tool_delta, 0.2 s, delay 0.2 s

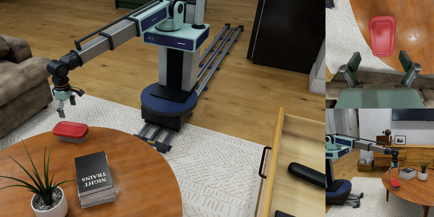R -456 766 1032, 0 100 0, -21 0 -98, 96. Camera 1333, 0 59 81, 100 -1 0

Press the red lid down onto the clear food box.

R506489463500500500501
